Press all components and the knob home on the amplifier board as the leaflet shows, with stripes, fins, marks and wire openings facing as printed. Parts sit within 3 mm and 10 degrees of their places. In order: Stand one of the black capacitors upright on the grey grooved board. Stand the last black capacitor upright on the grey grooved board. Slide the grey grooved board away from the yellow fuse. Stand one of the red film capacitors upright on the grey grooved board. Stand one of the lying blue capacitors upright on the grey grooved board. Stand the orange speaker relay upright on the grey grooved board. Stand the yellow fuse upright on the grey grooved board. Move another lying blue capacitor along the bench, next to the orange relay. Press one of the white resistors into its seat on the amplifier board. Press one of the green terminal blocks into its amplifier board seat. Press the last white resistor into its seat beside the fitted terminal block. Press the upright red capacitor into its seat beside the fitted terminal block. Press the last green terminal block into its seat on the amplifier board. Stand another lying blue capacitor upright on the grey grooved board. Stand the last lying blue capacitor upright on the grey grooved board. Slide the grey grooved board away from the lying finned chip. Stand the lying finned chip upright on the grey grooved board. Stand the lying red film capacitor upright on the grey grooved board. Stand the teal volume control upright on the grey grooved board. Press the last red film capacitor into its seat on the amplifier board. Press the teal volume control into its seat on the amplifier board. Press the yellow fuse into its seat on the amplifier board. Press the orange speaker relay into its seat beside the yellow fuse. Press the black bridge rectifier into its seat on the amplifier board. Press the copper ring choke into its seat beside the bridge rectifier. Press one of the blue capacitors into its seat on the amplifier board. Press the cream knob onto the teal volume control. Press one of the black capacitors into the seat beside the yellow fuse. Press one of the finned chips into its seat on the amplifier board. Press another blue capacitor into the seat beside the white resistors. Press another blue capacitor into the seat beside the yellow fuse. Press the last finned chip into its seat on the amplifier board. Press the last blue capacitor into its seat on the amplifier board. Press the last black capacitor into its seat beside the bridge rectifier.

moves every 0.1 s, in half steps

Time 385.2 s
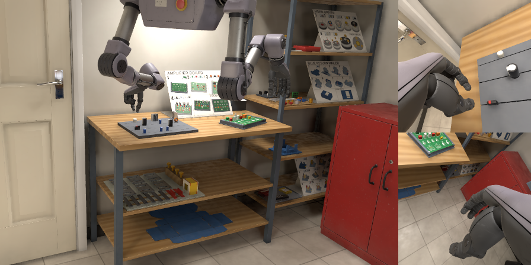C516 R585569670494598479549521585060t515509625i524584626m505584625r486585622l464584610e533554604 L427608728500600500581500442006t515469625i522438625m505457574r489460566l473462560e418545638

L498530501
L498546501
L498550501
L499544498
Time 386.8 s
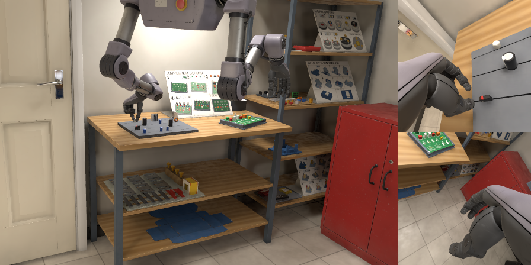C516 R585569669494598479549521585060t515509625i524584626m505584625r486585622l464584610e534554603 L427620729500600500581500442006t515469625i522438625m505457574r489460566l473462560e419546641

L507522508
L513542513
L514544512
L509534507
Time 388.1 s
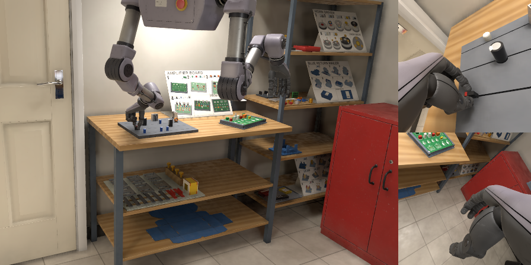C516 R585569669494598479549521585060t515509625i524584626m505584625r486585622l464584610e533554603 L429631731500600500581500442001t515465625i522441626m505457574r489460566l473462560e423549646

Lt500494500i499505500
Lt500494500i499505500
Lt501494498i500505498
Lt502487495i499512495m500500498r500500498l500500498
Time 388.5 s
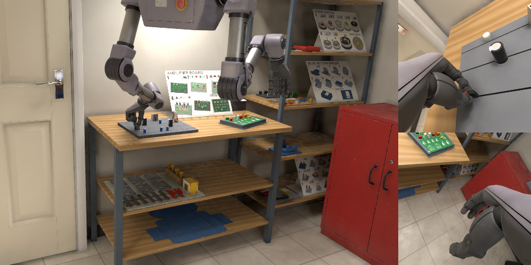C516 R585569669494598479549521585060t515509625i524584626m505584625r486585622l464584610e533554603 L429631731500600500581500442000t514461626i521444626m505457574r489460566l473462560e423549646

Lt503480491i499518491m500500497r500500497
Lt503480491i498519491m500500497r500500497l500500497
Lt504480492i498520491m500500497r500500497
Lm500500497r500500497l500500498
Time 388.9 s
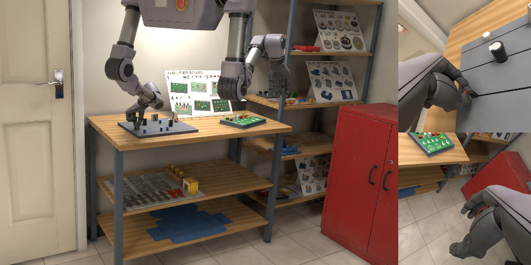C516 R585569669494598479549521585060t515509625i524584626m505584625r486585622l464584610e534554603 L429631731500600500581500442000t513459624i521445625m505456571r489460563l473462557e423549646

Lm500500497r500500497l500500498
Lm500500497r500500497l500500498
hold
L500498500m500500497r500499497l500499498
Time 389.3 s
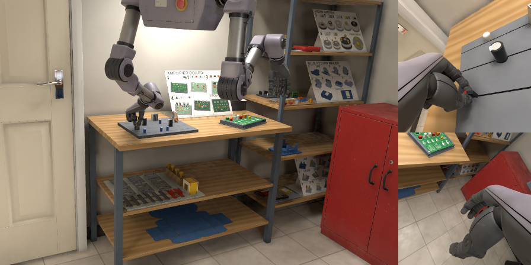C516 R585569669494598479549521585060t515509625i524584626m505584625r486585622l464584610e534554603 L429631731500600500581500442000t513460624i521445625m505456567r489460559l473462554e423549646

L500492500
L500486500t505479492m500500497l500499498
L500478500m500499498r500499499l500499498
L500470500
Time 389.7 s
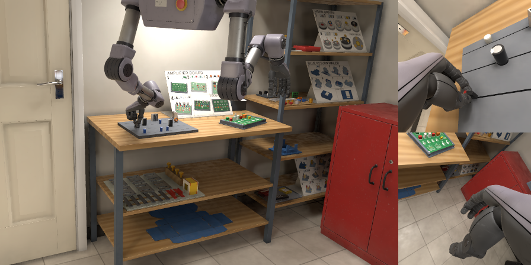C516 R585569670494598479549521585060t515509625i524584626m505584625r486585622l464584610e534554603 L429628731500600500581500442000t512459624i521445625m505456564r488459557l472461552e423549645

L500458500
L499446498t507481492i498520490r500499499l500499499
L500442500
L500446500
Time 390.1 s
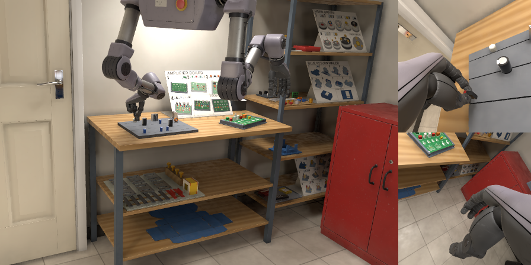C516 R585569669494598479549521585060t515509625i524584626m505584625r486585622l464584610e534554603 L429618731500600500581500442000t512459624i521445625m505455563r488458555l472460551e421547642

L500466500
hold
Lt508480492
hold
